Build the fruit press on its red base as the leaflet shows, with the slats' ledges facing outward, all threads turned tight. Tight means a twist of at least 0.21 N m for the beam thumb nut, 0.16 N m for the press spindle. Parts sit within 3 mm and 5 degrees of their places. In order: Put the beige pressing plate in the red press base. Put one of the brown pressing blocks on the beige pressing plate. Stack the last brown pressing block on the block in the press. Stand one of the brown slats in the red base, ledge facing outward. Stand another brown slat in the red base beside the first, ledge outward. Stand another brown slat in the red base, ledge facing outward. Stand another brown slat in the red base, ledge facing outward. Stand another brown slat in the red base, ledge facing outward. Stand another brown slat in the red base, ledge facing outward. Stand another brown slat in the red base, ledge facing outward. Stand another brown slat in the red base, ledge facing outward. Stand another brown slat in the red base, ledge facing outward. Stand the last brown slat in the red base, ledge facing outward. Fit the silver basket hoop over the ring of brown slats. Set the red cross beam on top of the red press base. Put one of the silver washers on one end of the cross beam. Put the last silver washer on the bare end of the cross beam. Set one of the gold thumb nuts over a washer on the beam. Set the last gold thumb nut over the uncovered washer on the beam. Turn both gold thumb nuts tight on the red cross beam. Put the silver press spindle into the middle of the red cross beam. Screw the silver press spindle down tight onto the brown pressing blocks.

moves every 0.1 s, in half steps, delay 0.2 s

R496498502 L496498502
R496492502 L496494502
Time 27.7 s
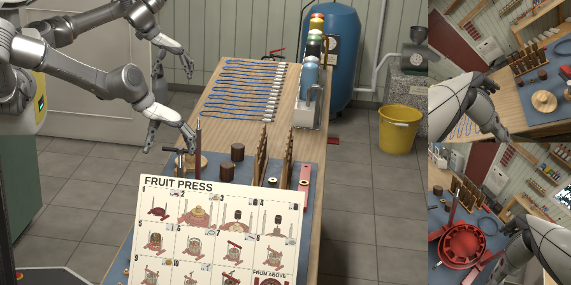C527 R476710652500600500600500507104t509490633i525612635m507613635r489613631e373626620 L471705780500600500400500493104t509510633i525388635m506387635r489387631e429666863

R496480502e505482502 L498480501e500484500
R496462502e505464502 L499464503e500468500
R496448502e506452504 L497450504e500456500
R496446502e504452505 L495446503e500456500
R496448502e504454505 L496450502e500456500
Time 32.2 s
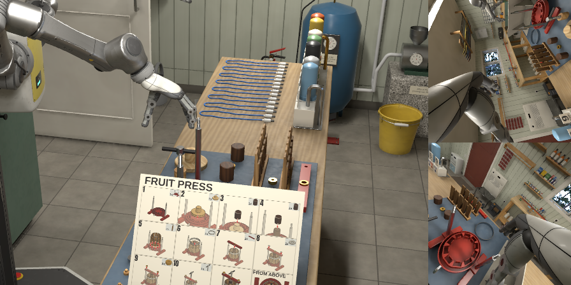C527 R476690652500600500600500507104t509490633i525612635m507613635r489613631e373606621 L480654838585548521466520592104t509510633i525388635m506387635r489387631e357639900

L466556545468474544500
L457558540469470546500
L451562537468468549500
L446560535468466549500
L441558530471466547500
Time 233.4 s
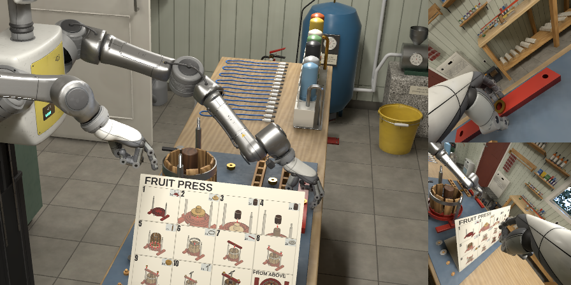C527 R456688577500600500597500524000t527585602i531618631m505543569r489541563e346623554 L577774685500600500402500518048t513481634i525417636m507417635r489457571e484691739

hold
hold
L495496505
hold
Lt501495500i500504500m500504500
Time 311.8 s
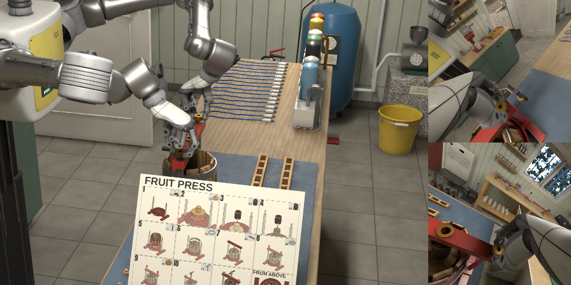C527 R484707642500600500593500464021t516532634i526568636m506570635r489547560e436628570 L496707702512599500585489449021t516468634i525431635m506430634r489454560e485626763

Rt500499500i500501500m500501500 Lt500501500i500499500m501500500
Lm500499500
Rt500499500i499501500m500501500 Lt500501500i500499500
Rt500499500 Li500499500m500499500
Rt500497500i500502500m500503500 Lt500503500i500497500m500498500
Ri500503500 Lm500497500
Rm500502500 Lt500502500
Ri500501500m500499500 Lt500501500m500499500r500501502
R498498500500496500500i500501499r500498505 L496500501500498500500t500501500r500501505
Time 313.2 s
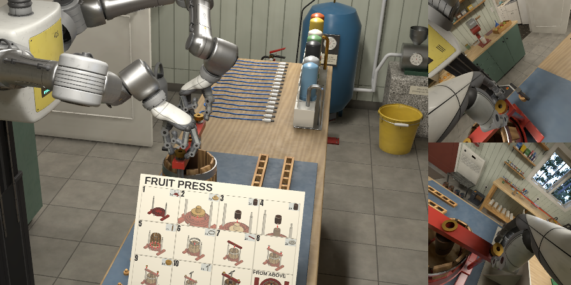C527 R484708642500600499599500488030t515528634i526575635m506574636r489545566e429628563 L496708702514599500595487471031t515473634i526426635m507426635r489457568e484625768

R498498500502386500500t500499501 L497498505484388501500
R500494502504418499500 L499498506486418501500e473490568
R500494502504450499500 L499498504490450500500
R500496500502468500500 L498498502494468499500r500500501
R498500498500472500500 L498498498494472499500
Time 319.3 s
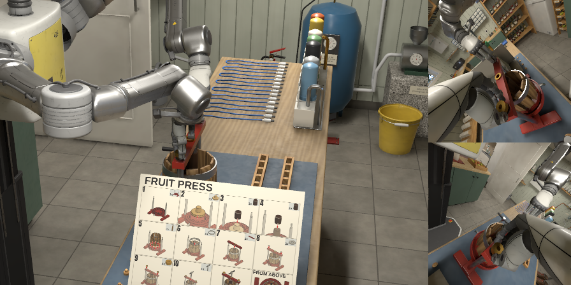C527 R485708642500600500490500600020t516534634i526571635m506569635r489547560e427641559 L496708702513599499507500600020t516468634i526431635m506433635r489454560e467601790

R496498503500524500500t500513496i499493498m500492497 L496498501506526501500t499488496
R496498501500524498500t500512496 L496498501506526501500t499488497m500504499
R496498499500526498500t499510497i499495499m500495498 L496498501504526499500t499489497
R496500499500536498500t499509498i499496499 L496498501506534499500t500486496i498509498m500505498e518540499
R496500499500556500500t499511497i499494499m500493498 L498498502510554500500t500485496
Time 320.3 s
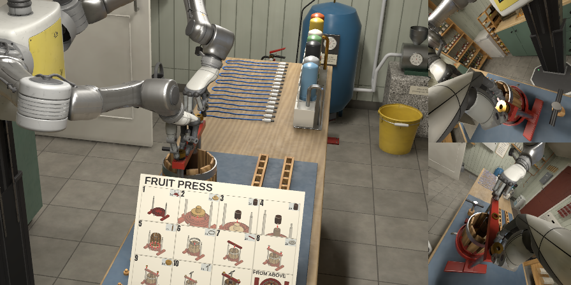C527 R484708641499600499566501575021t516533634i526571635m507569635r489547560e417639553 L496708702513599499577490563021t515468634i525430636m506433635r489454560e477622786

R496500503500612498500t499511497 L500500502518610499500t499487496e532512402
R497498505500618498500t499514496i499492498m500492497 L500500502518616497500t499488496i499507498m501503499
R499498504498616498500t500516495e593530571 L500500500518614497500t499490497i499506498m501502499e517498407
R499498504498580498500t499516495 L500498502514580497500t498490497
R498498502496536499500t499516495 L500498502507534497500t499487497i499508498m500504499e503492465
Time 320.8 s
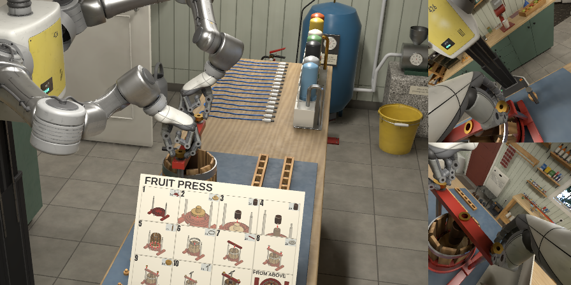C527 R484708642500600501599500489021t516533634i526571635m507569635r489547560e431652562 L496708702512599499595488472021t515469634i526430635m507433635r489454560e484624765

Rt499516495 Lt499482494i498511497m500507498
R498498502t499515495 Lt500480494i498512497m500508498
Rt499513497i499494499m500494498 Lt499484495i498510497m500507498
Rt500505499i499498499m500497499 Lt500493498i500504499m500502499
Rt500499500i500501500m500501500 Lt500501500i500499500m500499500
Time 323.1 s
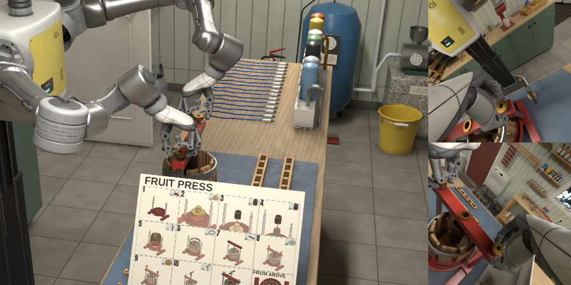C527 R484708642499600498595502532030t515528634i526574635m507574635r489543572e421647554 L496708702514599501598486515030t515473634i526426635m506426635r489456571e482629778

R500496502504410499500i499499500 L499498504484410501500
R502496500502418500500 L499500504485420499500
R502496498502422500500e527470523 L497500505487422498500e467476551
R502494500502424500500e532524516 L496498503487422498500
R498496502500424502500 L496498501487424498500
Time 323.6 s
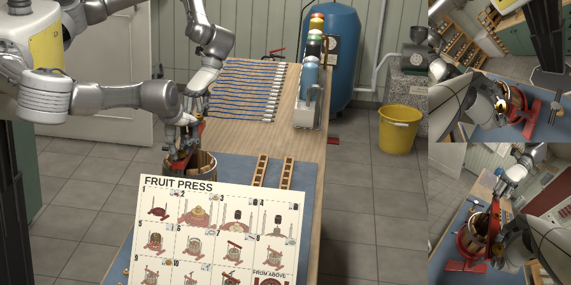C527 R484708641501600499540501592030t515528634i525574636m507574635r489543572e419631555 L496708702514599501555492583030t515473634i526426635m506426635r489456571e473624796

R496496501500426502500 L496498499489428498500
R496496503500432502500 L494498499490436500500
R496498503500438502500 L492498500488442500500
R499498504500440502500 L492500500490444500500
R499498504498430502500 L492500502489432498500
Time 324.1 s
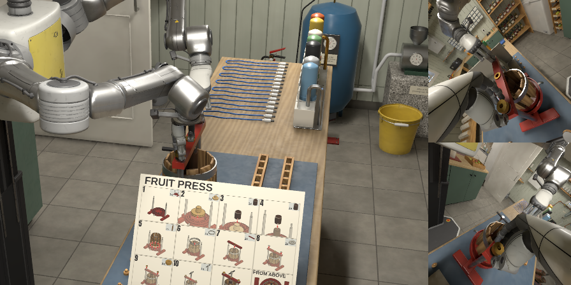C527 R484708641501600500478500598030t515528634i525574636m507574635r489543572e429641561 L496708702513599501495500600030t515473634i526426635m506426635r489456571e467620804

R498498502498412500500e567520562 L494500501487412498500e504596522
R498500500498396500500 L498500500483396497500
R498498502498386500500e576504585 L497498496483388497500e537576460
R498498502496382501500e571494590 L497498494483384497500
R498498500496380501500e560468588 L495498495485382497500
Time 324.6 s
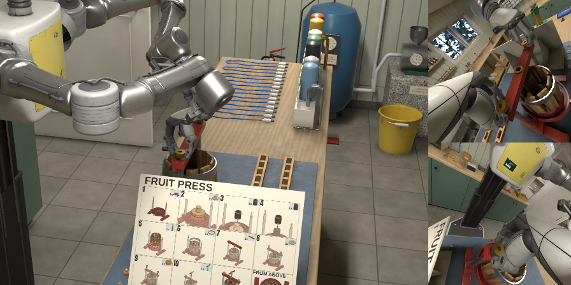C527 R485708642501600501414500551030t515528634i525574636m507574635r489543572e444645575 L496708703512599500424509564030t515473634i526426635m506426635r489456571e470642807

R496498501496400501500e546448577 L493498497489400498500
R496494501496444501500 L495494497495444497500
R494498499498480500500
hold
L496498499502500500500
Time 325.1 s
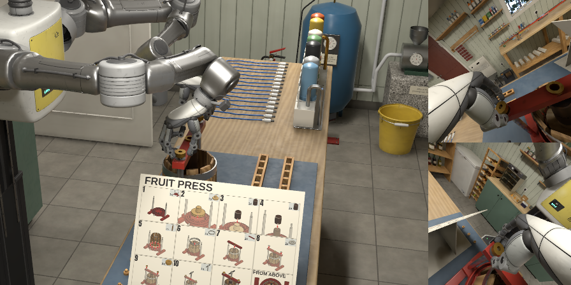C527 R485708642500600500401500484030t515528634i525574636m507574635r489543572e453637589 L496708702513599499401513501031t515473634i526426635m506426635r489456571e480651790

L498498498
hold
R498498500t500502500i500497500m500497500 Lt500498500i500501500m500502500
Rt501504500i500494500m500495500 Lt501496500i500504500m500505500
Rm500495500
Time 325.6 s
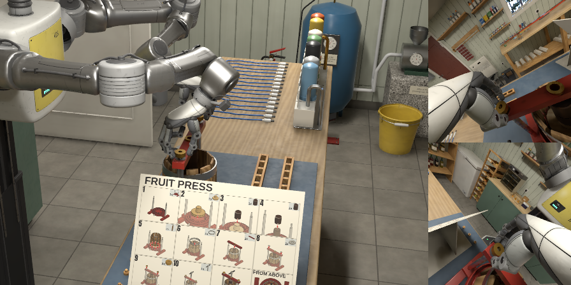C527 R485708642500600500401500484029t515528634i525573636m507573635r489543572e453637589 L496708702513599500401513501030t515472634i526426635m506427635r489456571e480650789

Rt501504500m500499500 Lt501496500i500504500
Rt501511497i499494498m499495497r500500499 Li499500500
Rt502525492i498488496m499488495r500500497 Lt501484495i498506498m500508496r500500498
Rt503531488i498484494m499485493 Lt503471489i498512496m500514493r500500497
Rt503528489i498485495r500500497 Lt502474490m500513494r500500497
R496498501500510500500t503528490i498485495r500500497 L498498498502508500500t502473490m499513495r500500497
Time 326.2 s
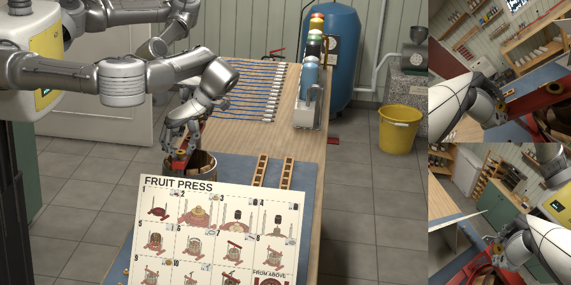C527 R485708642500600500401500484021t516532634i525569635m507570635r489543570e453637589 L496708702513599500401513501022t515469634i525430635m506430635r489456570e480650789

R498498500500530500500t502527490m500486495r500500497e495496493 L498498498504530499500t503470488i498513496m499515494r500500497
R498498498500558500500t502525491i498486495m500487495r500500497 L498496498506558501500t503467486i498515495m499517493r500500497
R496498499500588498500t502522492i498487496m500488496r500500497 L498498500510588500500t503467486r500500497e453464584
R496498499502610498500t501520494i498489497m499489496r500501497 L498498500514610499500t503469488i498513496m500516493r500499497
R498498498502618500500t501518494i498490497m499490496r500501497e446486431 L498498500516618499500t502472489i498511496m501514494r500499497
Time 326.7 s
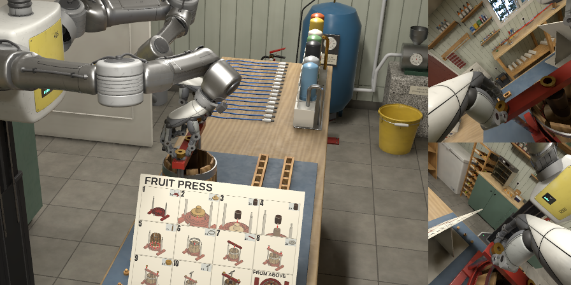C527 R485708642500600499401500514021t516532634i526569635m507570635r489544565e449636583 L495708702513599500406512531020t516467633i526432634m506431635r489456565e474646800

R497498496502612500500t501517495i498491497m499492497 L498498498514614499500t501475491i498509497m501512495r500499497
R498498498502598500500t501516495r500501498 L498498500511600502500t501477492i498508498m500511496r500499498
R498498498502588500500t501516495e445478450 L498498500509588502500t501478493i498506499m500510496e498398470
R498498498502578500500t501518495r500501499 L498498498508576500500t501479493r500498499
R498498498502566498500t501521494i498490497m499490497r500502499 L500496500508564498500t501480493m500509496e512396428
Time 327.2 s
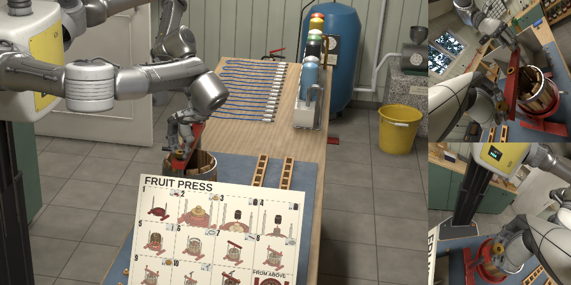C527 R485708642500600499456501590021t515531634i526569635m507569635r489545561e434631567 L496708702513599500473503596020t516468634i526432634m506431635r489455561e467626807

R498496498502556498500t502523493i498488497m499489496 L502496500510556498500t500481494i499505499e516450446
R498498498502554498500t501523493 L500496500510554498500t500482494m500508497e520516478
R500498500500552498500t501521493 L500498500510554500500t500481494i499507498m500509497
R500498502500554498500t501517494i499489496m500490496e483448505 L500498500509554502500t500480493
R500500500500554498500t500515496i499491497m500492497 L498498498508554500500t500479493i498508497m500510496
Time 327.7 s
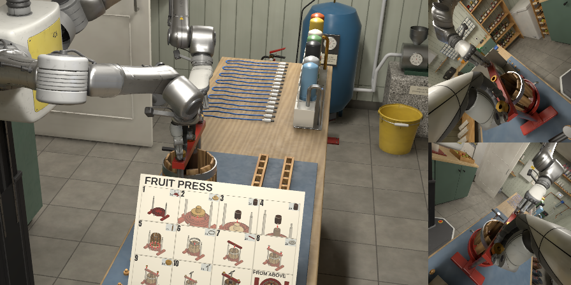C527 R484708642500600500512500599021t516533634i525569636m506570636r489547560e425622561 L496708702514599499528497596021t516468634i526431635m506431635r489453560e470618798

R500498498500554500500t500512497i499493498m500494498 L498498498510554500500t500478492
R496498501500552500500t500514496i498492498m500493498e485514485 L500498498510554500500t500477492
R494500501500560500500t500515495m500493497e477586454 L500498498512564500500t501475491i499509498m500511496
R496500499500578500500t500515496 L500498498514578497500t501473489i498511497m500512495
R497498496502592498500t500514496i499494498 L497498496514590497500t501472489i498512497m500513495e536520424
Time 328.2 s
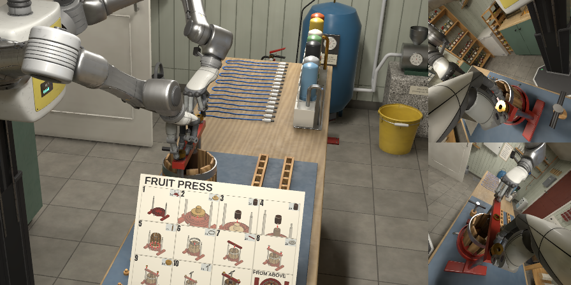C527 R484708642499600499557501582022t515531634i526568635m507569635r489547560e420621558 L496708702513599499570492571021t516468634i526431634m506431634r489453560e476626791

R498498500499604496500t500515496i499492497m500491497 L498498498516602497500t501472489
R498498500500614498500t500516495i499491497 L498498498518612497500t500473490i498511497m501511496e535512395
R500498500500620498500t500517495m500490496 L500498498520618496500t500474490i498510497e526502395
R498498500500612498500t500518494i498491497 L500496498520612496500t500476491i498509497m501509497e517490407
R498496500498572498500t500518494 L500496498514572497500t499478492i498508498m500509497
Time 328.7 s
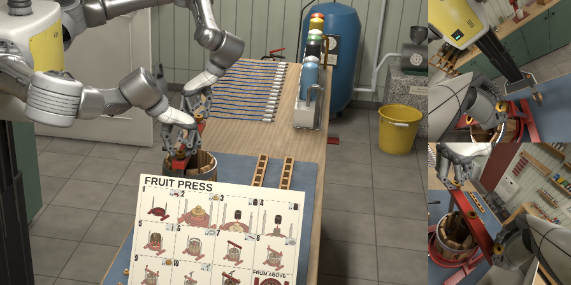C527 R484708642499600501600501506021t516532634i526568635m507570635r489547560e428637561 L496708702513599498599487489020t516468634i526431634m506432634r489453560e484628770

Rt500518494 Lt499479493i498508498m500508498
Rt500516495i498492498m499492497 Lt499481493m500509497
Rt500519494i498491497m499490496 L498498498501502496500t499481493
Rt500518495m499491497 Lt499481493
Rt501519494m499490496 Lt499480493i498509497
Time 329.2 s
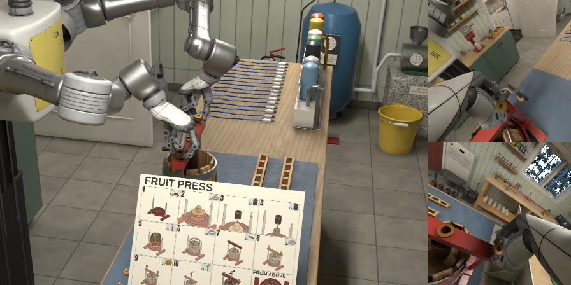C527 R484708642501600500593500464021t515532634i526568635m507570635r489547560e436638567 L496708702512599500585489449021t516467634i526430635m506431634r489453560e485627763

Rt501520493i498490497 L496498499500500500500t499477492i498510497m500510497
Rt501521493 Lt499477492
Rt501521493m500490496 Lt499477492
Rt500520493 Lt499477492
Rt500517495i499492498m500491497 Lt499480494i498508498m500508498
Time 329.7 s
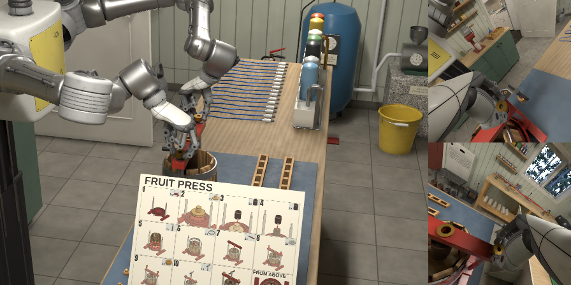C527 R484708642500600500593500464021t515532634i526568635m507570635r489547560e436638567 L496708702511599500585490448021t516468634i526431635m506431634r489453560e485627763

Rt500507498i500496499m500496499 Lt499492498i499503499m500503499
Rt500499500i500501500m499500500 L498498498t500501500i500499500m500499500
Rm499501500
Ri499501500 Li500499500m500499500
Rt500500499i500501500m500501500 Lt500501500
Rt500498500i500502500m500502500 Lt500502500i500498500m500498500
Ri500503500m500503500 Lm500498500
Rt500498500 Lm500498500
Rt500499500r500499502
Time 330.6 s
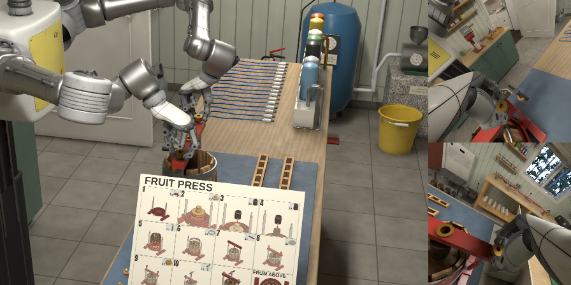C527 R484708642500600500593500464027t515528634i526571636m506572636r489547560e436638567 L496708701512599500585489448027t515471634i527427635m506429634r489453560e485628762

Rr500498505 L496498503500498500500m500501500
R496500503500482500500i500501500r500499506 L498498502498480498500i499500500m500501500
R496500503500456500500m501500500r500499506 L498498502495456497500e496500523
R498500500500424500500r500499505 L498498502489426498500t500501500r500501501
R498498498500400500500r500498504e424482444 L498498502485400499500i500501500e485498570
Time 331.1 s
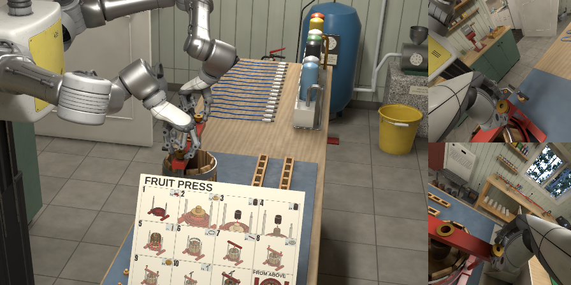C527 R484708642500600500596500473031t515527634i525574636m506574636r489545565e433638564 L496708701513599500590488457028t515471634i526426635m506428634r489453560e485628765

R496498499500388500500r500499503 L499498504484388501500t500501500m500499501r500502505
R496496499502384500500r500499502 L497498507484388501500t500501500m501498501r500503507e471490589
R500496500502402500500 L497498505484404501500r500502506
R502494500504424499500 L499498504486426501500r500501504
R500496502502438500500e517422535 L499498504490438500500i500499500r500500503e476486545
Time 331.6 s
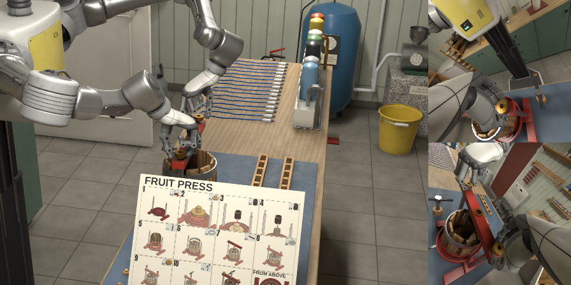C527 R484708641500600499580501560031t515527634i525574636m507574636r489543571e419629555 L496708702514599501588487545030t515472634i526427635m507427635r489456566e479625786

R502496500502444500500e527426544 L498498502492442500500r500500503
R502496498500442500500e527480525 L496498501490442500500
R498498500498436500500e524550499 L494500501489438498500
R494498503498432500500 L496498501491434498500r500500501
R494498501500432502500 L498498500491434498500
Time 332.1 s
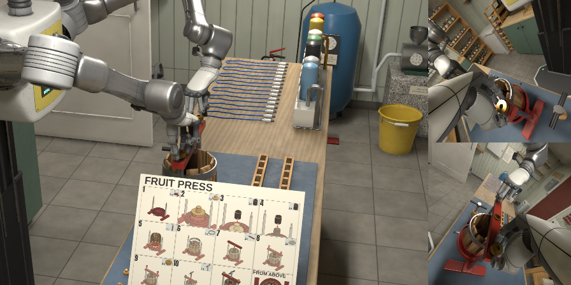C527 R485708641501600500535500594031t515527634i526574636m507574636r489543571e423621560 L496708702513599500549493587030t515473634i526426635m507426635r489456571e472619796

R496496501500440502500 L496498501490442500500
R496500501500446502500 L490498500490450500500e489514529
R496500503500450502500 L490500502492454500500
R498500502498452502500 L494500503492454500500m500499500
R498500502498444500500 L496502503492444500500
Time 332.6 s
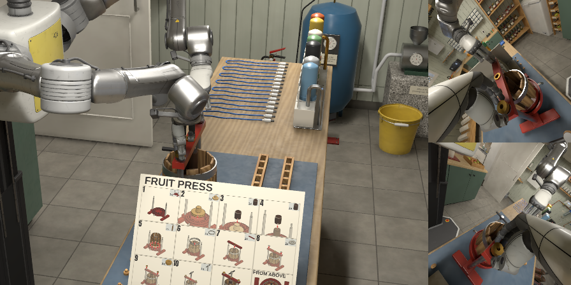C527 R485708641501600501481500598031t515527634i526574636m507574636r489543571e430632563 L496708702513599501498500600031t515473634i526426635m507426635r489456571e467617802

R498500500498422500500e559528552 L496502499489422498500
R498500500498398500500 L498500498485398497500
R498498500498386500500e573520582 L500498498483386497500e533584471
R498500500498382500500e568502587 L498498498483382497500
R500498500498382498500e559494584 L497498496485382499500
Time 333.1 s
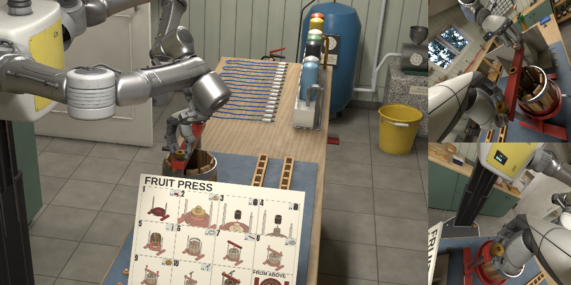C527 R485708642500600501422500562031t515527634i526574636m507574636r489543571e444638576 L495708702512599500434508575031t515473634i526426635m507426635r489456571e470640807

R498498500496392499500e545488573 L495496495487394498500
R496498499496434499500 L495498495493434497500
R496498499496476501500
L496498501
R498498500 L496498501
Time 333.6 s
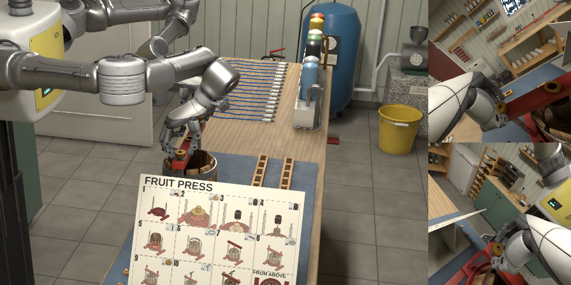C527 R485708642500600501401500485031t515527634i526574636m507574636r489543571e453636589 L496708702513599498401513501031t515473634i526426635m507425635r489456571e480649789

L496498501502500500500
Rt500499501i500499500m500499500
Rt500502501i500495500m500495500 Lt500497500i500503500m500504500
Rt501504501i500494500m500494500 Lt501496500i500504500m500505500
Rt501506500i500498500m500499500 Li500504500
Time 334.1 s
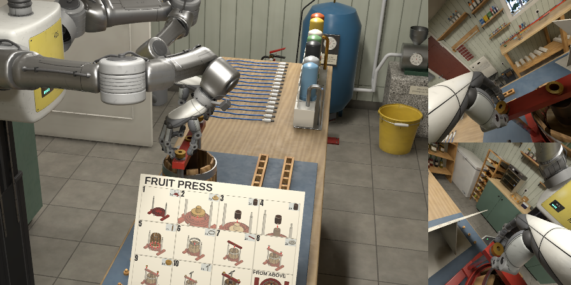C527 R485708642500600500401500484031t515527634i525574636m507574636r489543571e453636589 L495708702514599500401514501031t515473634i526426635m507426635r489456571e480649789

Rt500506499i500497499m499497499 Lt501496500i500504500m500503500
Rt501514496i499492498m499493497r500501497 Lt500492498i499503499m499505498r500500499
Rt501514495i499491497m499491496r500500497 Lt502477493i498510497m499512495r500500497
Rt501516495i498489497m500490496r500500497 Lt504463484i497516494m499518491
Rt501516495m500490496r500500497 Lt504463484i498517494r500500497
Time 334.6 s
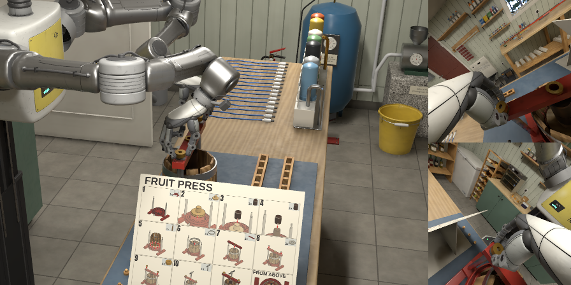C527 R485708642500600500401500485022t516533634i526571636m506571636r489544570e453636589 L495708702514599500401514501023t515470634i526431635m507430635r489456571e480649789

R498498498500514498500t501521493i498488496m500489495r500500497 L498498500502514500500t504464484i498517494m499519492r500500497
R498498498500538498500t502523492i498487496m500488495r500500497e491496485 L498500502506538499500t503469488i498515495m499517493r500500497
R496498499502568500500t502524491i498485495m500487495r500501497 L498500502510568500500t502476492i498511497m499514495r500500497
R498498498502596500500t502524492r500501497e466496450 L498500502513596502500t502476492r500499497e450462589
R498498498502614500500t502524492i498486496r500501497 L498500502515612501500t501476492i498510497m500513495r500499497
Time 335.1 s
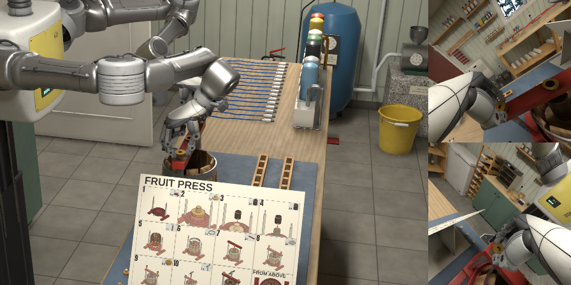C527 R485708642500600499400500503020t516533634i526569635m507569635r489544565e451636586 L495708702514599500403513520020t516467634i526432635m506430635r489456566e477646796

R497498496500620500500t501523492i497487496m499488496r500501497e441484426 L499500504514618499500t501478493i498508498m500511496r500499497e449436563
R497498496502610500500t501522492i497488496m499489496 L498502502512610500500t501481494i498507498m500509496r500499497
R497498496502596500500t501519494i497490497m500491497r500501499e442476444 L500500502510596500500t500483495i499506499m500509497
R497498496502586500500t500516495i498491497m500493497r499501499 L500500500511586502500t500484495i499506498m500508497r500499499
R498498498502572500500t500515496i498492498m500493498 L500500500509572502500t500482495m500509497r500499499
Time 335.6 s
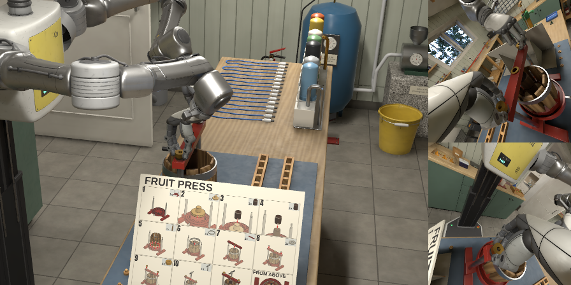C527 R484708642500600499446501584020t516532634i526569635m506569635r489545561e436631569 L495708702514599501462504592021t515468634i525432635m506431635r489455561e467629808

R498498498502556498500t500514496m500493498 L502498502506554501500t500482494i499507498
R498498498502546498500t500514496e473474485 L504498501506542499500t500479493i499507498e509440443
R496498499502542498500t500513497i499492498m500493498 L502498500508540498500t500477492i499508497m500510496
R498498500500542500500t500512497m500493497 L500498500508542498500t500477492i498509497
R498500500500544500500t499511497 L500498500506544501500t500477492
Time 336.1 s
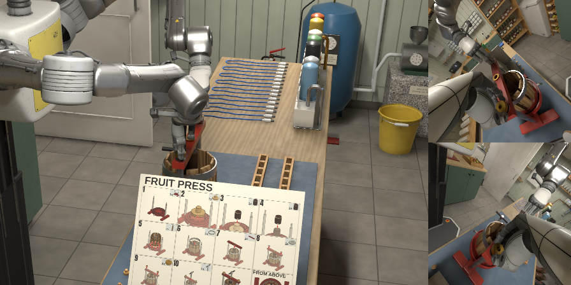C527 R484708642500600500499500600021t516532634i526570636m507570636r488546560e427624563 L496708702514599499516498599021t515469634i526431635m506432635r489454560e468610795

R498498498500546498500t499511497i498493498m500494498e485454505 L500498500506546501500t500476491i498510497m500510496
R498498498500546498500t499510497i498494498m500495498 L498498498508546500500t501474491i498512497m500512496e524548489
R497500496500546500500t499510497 L500498498508546498500t501473490
R496500499500546500500t499510497e486496491 L500498498508548498500t501472490
R494500501500550500500t499512497i499492498m500494498e477562458 L500498498508552500500t500474491i499511497m500511496
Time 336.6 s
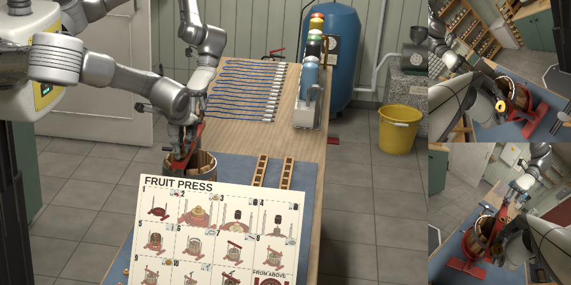C527 R484708642500600500539500592022t515532634i526570636m507570636r488546560e423612564 L496708702513599499553493585021t515469634i525432635m506432634r489454560e473621795

R494500499500566500500t500516495i499490497m500492497 L500498498512566500500t500477492i499510497m500510496
R495500497500584498500t500519494i499490497m500491496 L499498496514582497500t499479493i499508497m500509497
R496500499499598496500t500518494 L500498498514596497500t499482494i498507498m500507498e537518415
R496498501502610498500t500517495 L500498498516608499500t498483495i498506499m500506499
R496498503502616498500t499517495i497489497 L500498498518616499500t499482494i499507498e529508399
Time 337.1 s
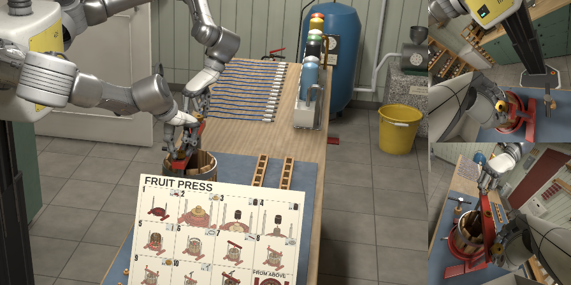C527 R484708642499600499584501554021t516533634i527570635m507570635r488546560e420630556 L496708702513599499591488539021t515469634i526432635m507432634r489454560e480627782

R498498502500620498500t500517495 L498500498518618497500t499481494i499508498m500507498e521492398
R496496503498594498500t500517495 L498500498516594497500t498482494
R496496503496548499500t500517495m499491497 L498498500510548498500t499480493i498510497m500508497
Rt499516495 Lt499479492i498512496m500509497
Rt499516495 Lt499477492i498513496
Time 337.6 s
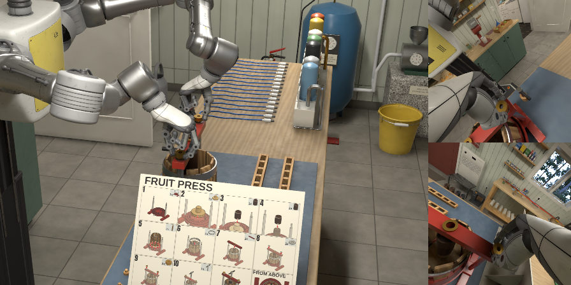C527 R484708642501600501594500466021t516533634i526570636m507570635r488546560e436637567 L496708702513599499586489450021t516468634i526430635m507432634r489454560e485627763

Rt499515495i498490497m500492497 Lt499476492m500510497
Rt499508498i499495499m500496499 Lt499488496i499507498m500505498
Rt500500501i500499500m501500500 Lt500501500i499500500m499500500
Rt500499500i500501500m500501500 Li500499500m500499500
Li500499500
Rt500499499i500501499m500501499 Lt500500499i500499500m500499500
Lt500501500i500499500m500499500
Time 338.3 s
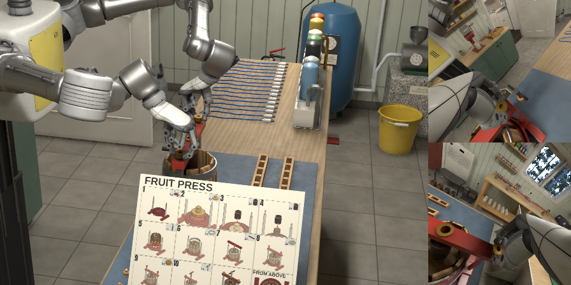C527 R484708642501600500593500464025t515531634i526572636m506571636r488546560e436637568 L496708702513599500585489449024t515470634i526428635m507430634r489454560e485627762

Rt499497500i499503500m500503500 Lt500502500i500498500m500498500
hold
R498500500500488500500t500498500 L498500502498488500500m500498500e500500500
R498500500500464500500r500498504 L498500502494466499500m500499500
R498500500500434500500r501497507e449492459 L496498503490436500500r500501504
R496498501500406500500r501497507 L496498503488406500500e488500562
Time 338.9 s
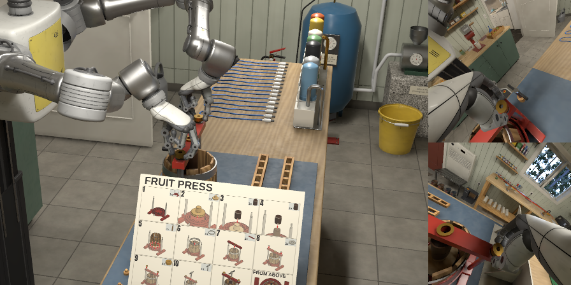C527 R484708642500600500595500470030t515528634i525575636m507574636r488546560e434637565 L496708702513599500588488454028t515471634i526426635m507427634r489454560e485626764

R496496501500388500500i500499500r501499506 L496498503486390501500r500502505
R496496499502384500500t500499501r500500505 L497498505484386499500t500501501m500499501r500502505e472492589
R500496500502396500500 L497498505484398499500
R500496500504422499500 L497498505486422501500r500501504
R500496502502440500500e512430530 L497500505488440502500r500500503e480490545
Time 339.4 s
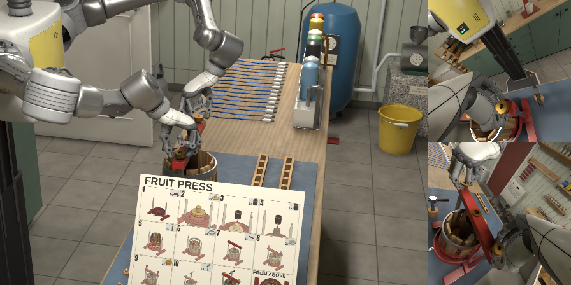C527 R484709641500600499583501556031t515527634i525574636m506575636r489543570e419628556 L496708702514599501591487540030t515472634i526426635m507427635r489456566e479624784

R502498500502446500500 L498500502490446500500r500500503
R502496498500448500500e528444541 L498498502492448500500
R500496500498446500500e523510512 L496498503492444500500
R494498503498438500500e523562493 L496498501492438500500
R494500501500434502500 L496498499491436498500
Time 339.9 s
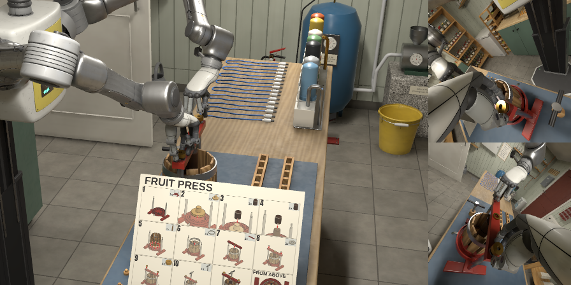C527 R485708641501600500542500591031t515527635i525574636m506575636r489543571e422616562 L496708702513599500556492583030t515472635i526426635m507426635r489457571e473618794

R496498499500438502500 L498498498491440498500e478434490
R496498501500448502500 L496498499492452500500e485450487
R496498503500458502500 L492498500492462500500
R496500503500462500500 L490500502494466499500
R498498502498464500500 L493502505494464499500
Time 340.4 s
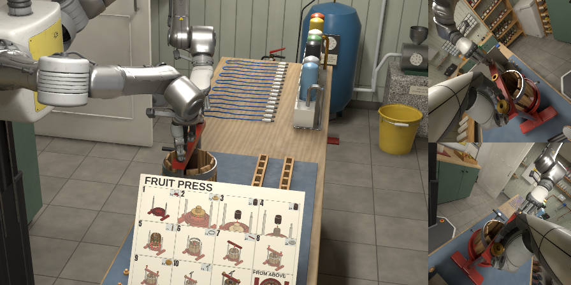C527 R484708641501600500491500600031t515527635i525574636m506575636r489543571e429629563 L496708702513599501508498600030t515472635i526426636m507426635r489457571e467608795

R499498504498464500500 L497502505494464499500
R498500502498462500500 L498500500494462499500
R498500498498438500500e549522541 L496500499492440500500
R498498498498410500500e565520563 L495500497487410498500
R498500502498392500500 L498500498484390499500
